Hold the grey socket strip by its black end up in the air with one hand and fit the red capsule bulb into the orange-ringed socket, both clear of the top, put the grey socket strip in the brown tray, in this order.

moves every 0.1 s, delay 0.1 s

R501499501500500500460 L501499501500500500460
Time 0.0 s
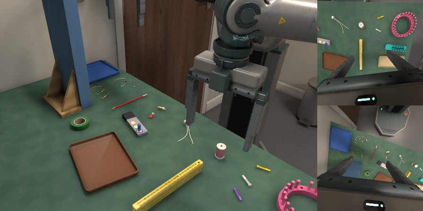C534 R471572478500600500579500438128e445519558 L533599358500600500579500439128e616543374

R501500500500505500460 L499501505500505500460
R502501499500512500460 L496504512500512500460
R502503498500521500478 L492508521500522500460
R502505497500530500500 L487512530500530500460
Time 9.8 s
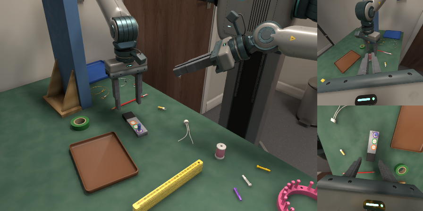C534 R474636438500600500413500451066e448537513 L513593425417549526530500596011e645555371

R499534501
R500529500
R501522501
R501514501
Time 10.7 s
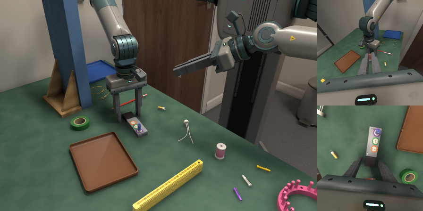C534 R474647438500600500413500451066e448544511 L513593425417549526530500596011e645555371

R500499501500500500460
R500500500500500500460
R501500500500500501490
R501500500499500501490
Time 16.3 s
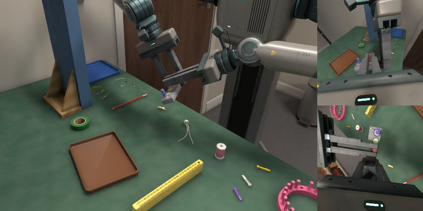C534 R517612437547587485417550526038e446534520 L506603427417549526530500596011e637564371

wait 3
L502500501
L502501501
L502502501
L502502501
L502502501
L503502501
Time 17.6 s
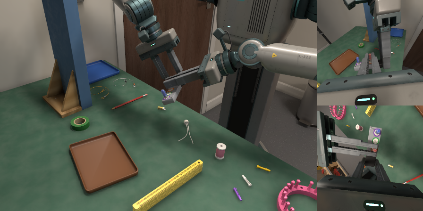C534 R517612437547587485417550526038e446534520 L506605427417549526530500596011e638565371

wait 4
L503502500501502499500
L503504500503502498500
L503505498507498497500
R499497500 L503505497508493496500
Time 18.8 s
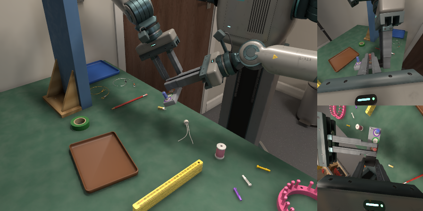C534 R517612437548587486417550526038e446534520 L507606426416549523526499597011e639568372

L503502502497509500500
L502502500507505497500
L501502498512497495500
L501502497511491495500
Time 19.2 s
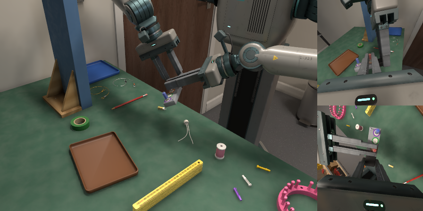C534 R517613437548587486417550526038e446534520 L507606427418548529533498595011e639562371

L502502498502490498500
L503501500493494501500
L503501503488502503500
L503501504489509502500
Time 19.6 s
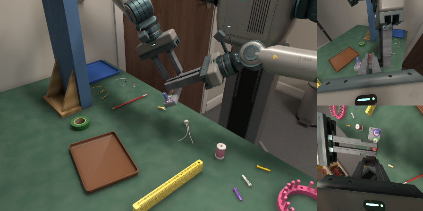C534 R517612437548587486417550526038e446534520 L507606426416549523526500597011e639568372

L502502502497510500500
L502502500507505497500
L501502498512497495500
L501501497511490495500
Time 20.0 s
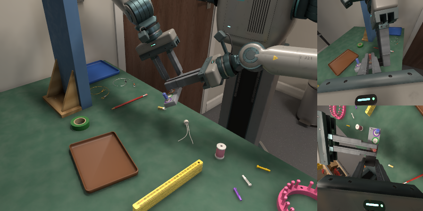C534 R517612437548587486417550526038e446534520 L507606427418549529532498595011e639561371

L501501498503490498500
L502501501493494501500
L503501503488503503500
L503501504488509503500
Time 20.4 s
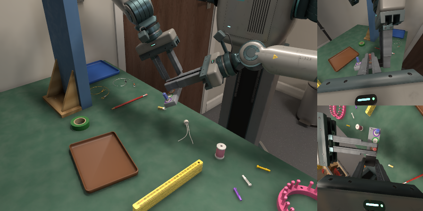C534 R517612437548587486417550526038e446534520 L507606426416549523526499597011e639567371

L502501502496507500500e499489499
L502502500504501498500
L502502499506497497500
hold
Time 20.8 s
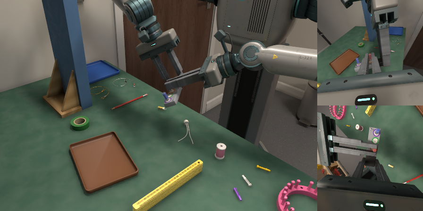C534 R517612437548587486417550526038e446534520 L507606427417549526530500595011e639565371

hold
hold
L501500501500500499500
L500499501
L499497501499501499500
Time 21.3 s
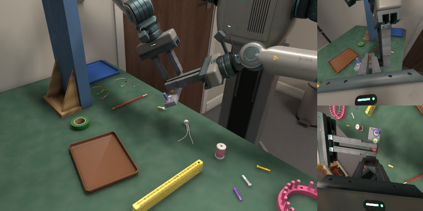C534 R517612437548587486417550526038e446534520 L507606426417549526529499596011e639566371

L499496502
hold
L500497502
hold
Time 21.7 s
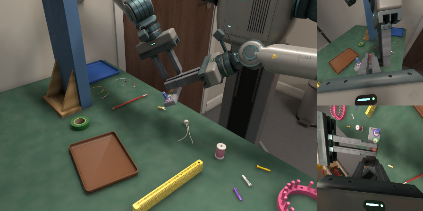C534 R517612437547587485417550526038e446533520 L507606426417550526529499596011e638564371

hold
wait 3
L502501501505499499500
L503503499509498498500
L503504498513494497500
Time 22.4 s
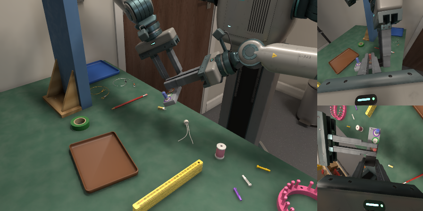C534 R517612437547587485417550526038e446533520 L507605426417550527529497596011e638564371

L503504497512491496500
L503504499504491498500
L503503501494495500500
L503502503488503502500
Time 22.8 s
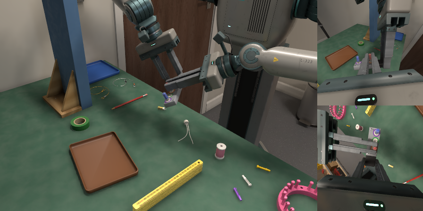C534 R517612437548587486417550526038e446534520 L507606426416549525522488597011e639569372

L503502504488509502500
L503502502497510500500
L502502500507505498500
L502502498512497496500
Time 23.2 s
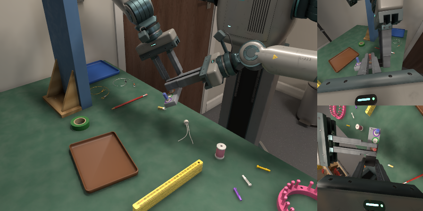C534 R517613437548587486417550526038e446534520 L507606427417549527529497596011e639564371

L502502497512490495500
L502502498503490497500
L503502501493495500500
L503502503488503502500
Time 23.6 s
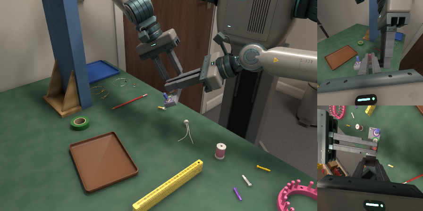C534 R517612437548587486417550526038e446534520 L507606426417549525522487597011e639568372

L503502504488509503500
L502502502496507501500
L502502499503501498500
L502502499506497497500
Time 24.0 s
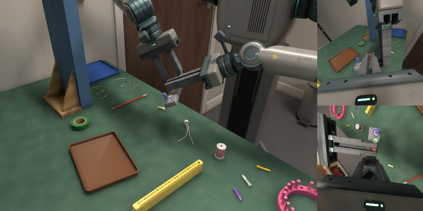C534 R517613437548587486417550526038e446534520 L507606426417549526528497596011e639565371

hold
hold
hold
L502501500500500499500
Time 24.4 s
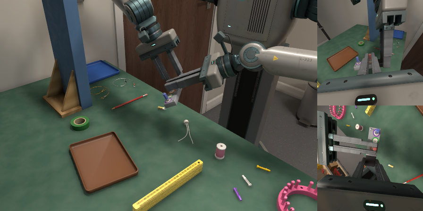C534 R517612437548587486417550526038e446534520 L507606426417549526525492596011e639566371

L501499501
L500498501
L500498501499501500500
L500498501
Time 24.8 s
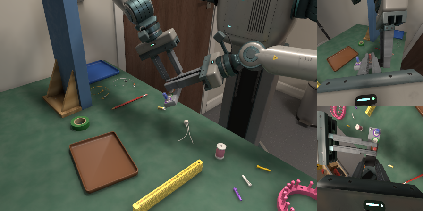C534 R517612437547587485417550526038e446534520 L507606426417549526525492596011e639565371

hold
L501499501
hold
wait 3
L501499501500500499510
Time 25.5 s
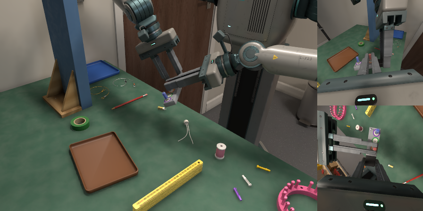C534 R517612437547587485417550526038e446534520 L507606426417549526526493596011e639564371

L501499501500500499507
hold
hold
L507496499
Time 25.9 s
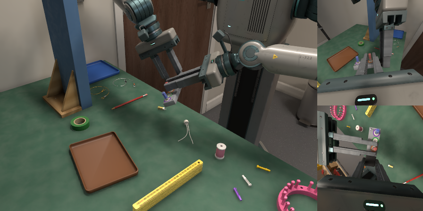C534 R517612437547587485417550526038e446533520 L507606426417550526526493596018e639564371

L518489496
L529483493503498500500
L535479491507495498500
L532483492517489495500
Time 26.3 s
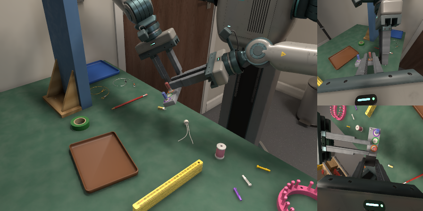C534 R517612437547587485417550526038e446533520 L514602424417549526524490597018e646560371

L522490495530482491500
L512497498541476487500
L506502500547472485500
L503503500549471485540
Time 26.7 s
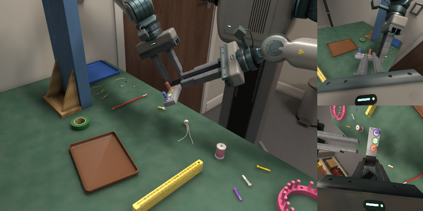C534 R517612437547587485417550526038e446533520 L519600422417550526500454589018e653563372

L503503501550470485540
L503503501550470485540
L503503501550469484516
L499505502546472486500
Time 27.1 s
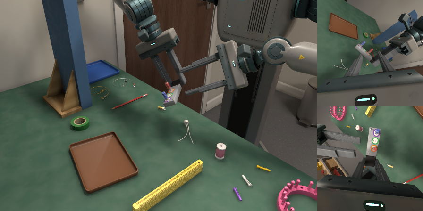C534 R517612437547587485417550526038e446533520 L520601422417550526466419548067e654572373

L492509504538477488500
L484513506527484492500
L475516509
L472517510
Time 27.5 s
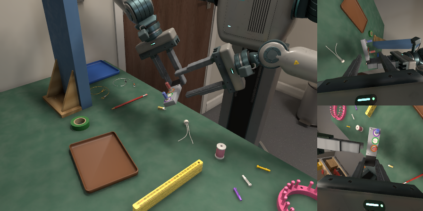C534 R517612437547587485417550526038e446533520 L516605423417550526451413509067e650580374

L473516510502498499500
L479512508
hold
L495502503500500500470
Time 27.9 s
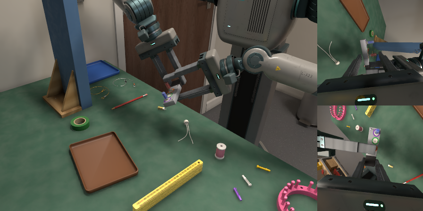C534 R517612437547587485417550526038e446533520 L509609426417550525450414507067e642585375

hold
L500500501
hold
hold
hold
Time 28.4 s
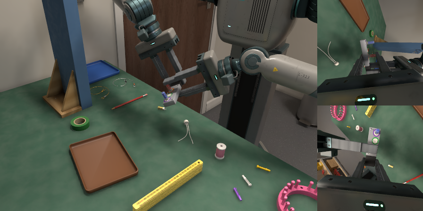C534 R517612437547587484417550526038e446534521 L508610426417550526450414507044e642585376

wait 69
L500499501499500500518
hold
hold
L501499501
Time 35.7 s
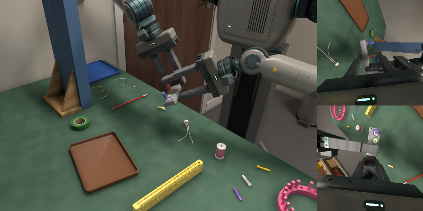C534 R517612437547587485417550526038e446533520 L508610426417550526450414507062e641585376

hold
L508495499
L519488496
L534480493499500497500
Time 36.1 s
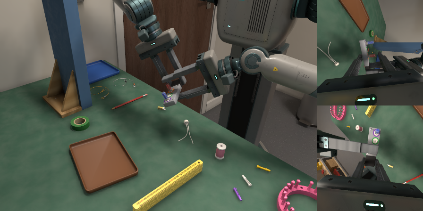C534 R517612437547587485417550526038e446533520 L510609426417550525450414507062e643584375

L547474492498500491500
R494501496500498502500 L557471494495500482500
R483505488499495505500 L564471497492500473500
R468510477499492509500 L567472500490500467500
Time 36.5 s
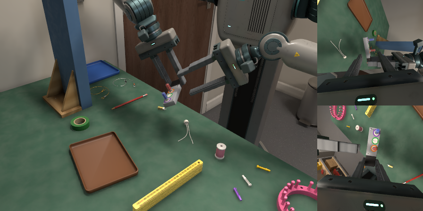C534 R515612436546588486416548524038e446534519 L525601423425562523439422510062e652570372

R454515468498489512500 L567473501489500464500
R444518460497486515500 L564474502489500464500
R437520456497484517500 L560475502490501467500
R433521453497483518500e517508459 L553477502491501470500
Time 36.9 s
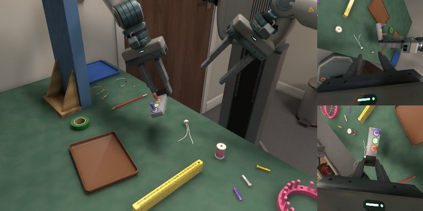C534 R500618425536593489408537511038e449536511 L545593423452587514415450517062e649548371

R431521452497483519500e520508456 L547480501492501474500
R432520452497483519500e522509456 L535484501494500480500
R434519453496483518500e522513458
R438518456496484517500e523514458
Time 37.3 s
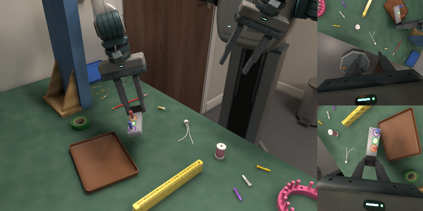C534 R479624410520598492402520493038e455539498 L557588423473596508406472520062e644537372

R443516460497486516500e523517461 L504498501
R450516465497488514500e522517465
R457514470497489513500
R469516478498492510500
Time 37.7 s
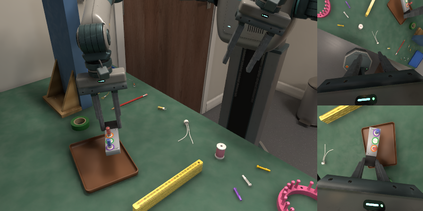C534 R462630398507599492403505478038e462544487 L558587423475597507406474520062e644536372

R481519487
R490518494
R496512498499499502500
hold
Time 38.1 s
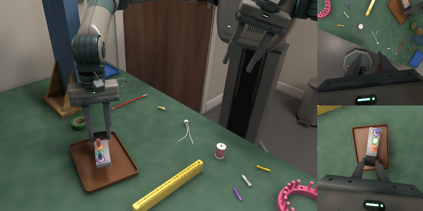C534 R457636394502600491403499474038e464548483 L558587423475597507406474520062e644536372

hold
hold
R501500501
R500508501
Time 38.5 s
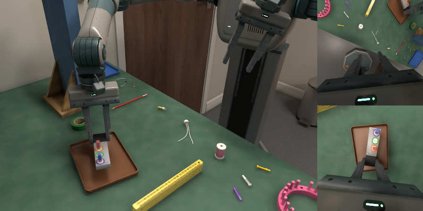C534 R457636394501600491403499474038e464548483 L558587423475597507406474520062e644536372

R500516501
R500522501
R501522501
R501519502
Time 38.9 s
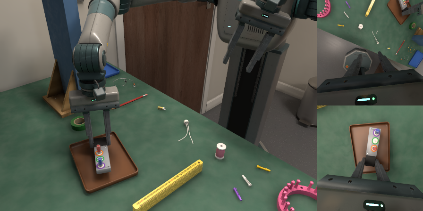C534 R457642394502600491403499474038e465552482 L558587423475597507406474520062e644536372

R501514502
R501509502
R501504501500500500521
hold
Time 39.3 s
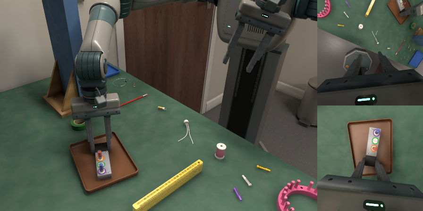C534 R457646394501600491403499474039e465554482 L558587423475597507406474520062e644536372

hold
hold
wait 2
R500487501
R500474502
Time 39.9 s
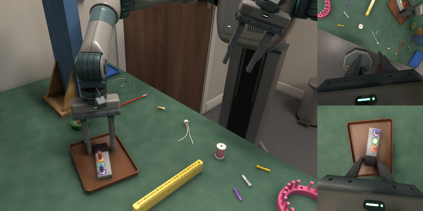C534 R457646394501600491403499474059e465554482 L558587423475597507406474520062e644536372

R501458503
R503450505
R505448508
R507450510
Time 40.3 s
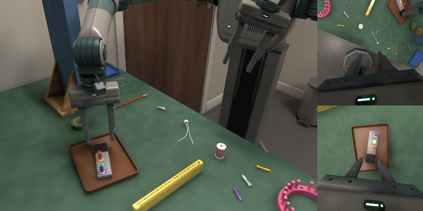C534 R458632395501600490403499474059e463545484 L558587423475597507406474520062e644536372

R508455511
R508462510
R505474508
R503485505
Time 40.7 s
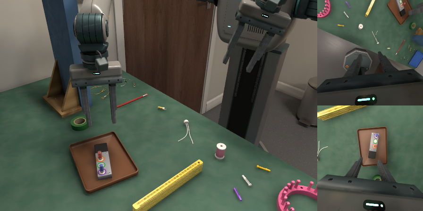C534 R460620398501600490403499474059e462538488 L558587423475597507406474520062e644536372

hold
R501497502
hold
hold
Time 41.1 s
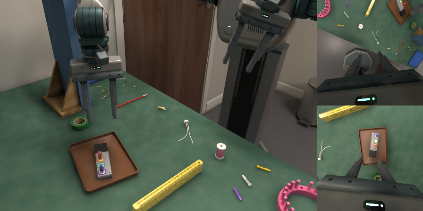C534 R460618398501600491403499474059e462537489 L558587423475597507406474520062e644536372

hold
hold
hold
hold
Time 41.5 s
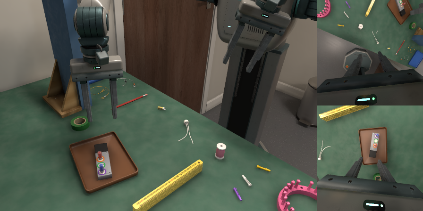C534 R460618398501600491403499474059e462537489 L558587423475597507406474520062e644536372

hold
hold
hold
hold
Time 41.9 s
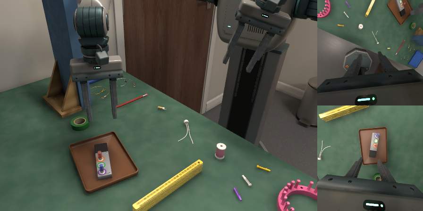C534 R460618398501600491403499474059e462537489 L558587423475597507406474520062e644536372

done
